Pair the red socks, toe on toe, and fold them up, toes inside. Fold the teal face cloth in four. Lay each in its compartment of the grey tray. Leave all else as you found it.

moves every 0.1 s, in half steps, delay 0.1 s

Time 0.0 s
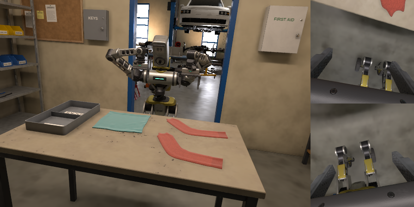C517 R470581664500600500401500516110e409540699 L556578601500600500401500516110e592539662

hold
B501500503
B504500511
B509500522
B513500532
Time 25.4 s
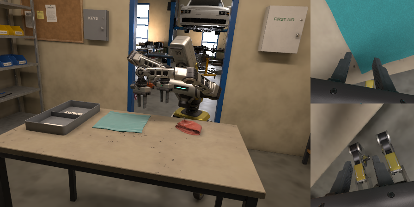C517 R517605604505600495433507574039e461538653 L480605570506600495433508574041e549552569

B461503425
R500500500 B462503427
L500500500502500501500 B464502430
B466502436
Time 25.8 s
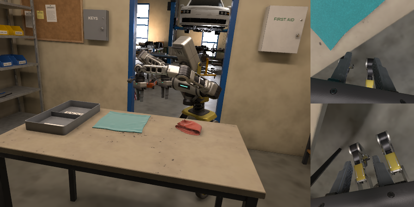C517 R519605629504600493452507587039e476538690 L475605605504600493452508587041e542552587

B470502443
L500500497 B475501451
L500500497 B480501461
B485500472
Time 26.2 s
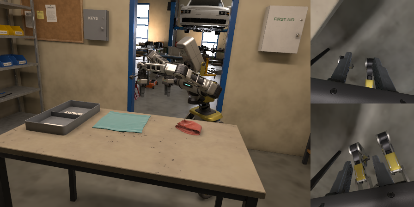C517 R525605648502600493468507595039e493538716 L477605632503600493469507595041e540552602

B491500483
R500500497 L500500497
B504500497
B512500495
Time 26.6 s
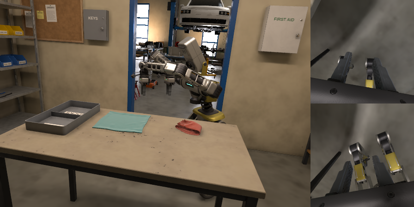C517 R527605653502600493474507596039e500538723 L479605640502600493474507596041e540551607

B519500490
B525500486
B531499482
B538499478
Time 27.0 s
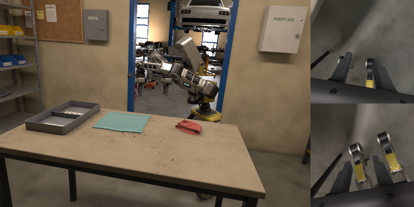C517 R521605652502600493476507597039e494538722 L473605640502600493476507597041e531551605

R499500502 L499502502 B544499475
B549499472
B554498470
B559498467
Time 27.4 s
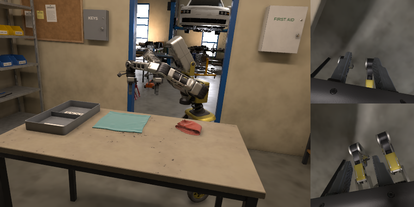C517 R501605650501600493484507598039e480538722 L451605642501600493484507599041e508551602

B562498465
B565498463
B567498462
B569498461
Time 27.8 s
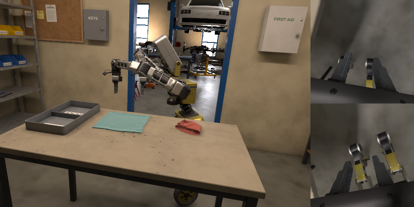C517 R473605650500600493495507600039e461538724 L423605647501600493495507600041e475551602

B570497461
B571497461
B570497461
B568498461
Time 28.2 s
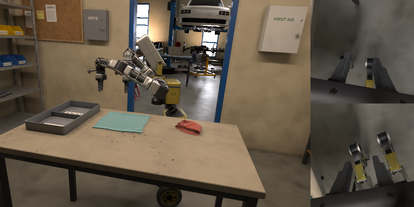C517 R442605653499600493507507599039e438538728 L392605656500600493507507599041e438551605

B566498462
B563498464
B560498467
B556498469
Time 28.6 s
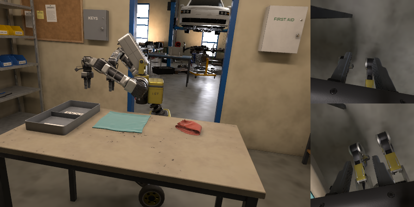C517 R412605659499600493519507598039e418538734 L363605669499600493519507598041e403551612

L500500500 B552499471
B546499474
B540499477
B534499481
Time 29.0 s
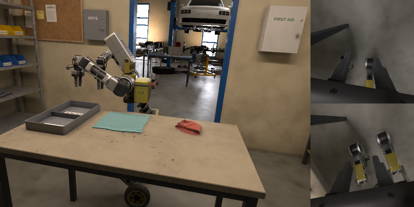C517 R390605667498600493527507596039e403538741 L342605681499600493528507596041e377551621

B528500484
B521500488
B514500492
B507500496
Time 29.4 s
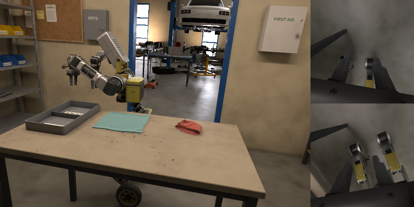C517 R378605672498600493532507594039e394538745 L331605688498600493532507594041e363551627

B502500501
B500500507
B500500513
L498500499 B500500519
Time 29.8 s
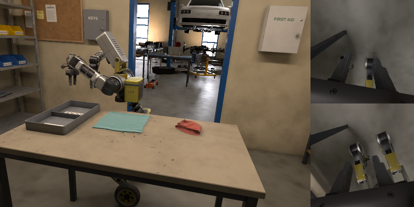C517 R377605672498600493532507594039e392538746 L329605688498600493532507594041e361551627

B500500525
L500500497500498500500 B500500532
R498500499 B500500538
B500500543
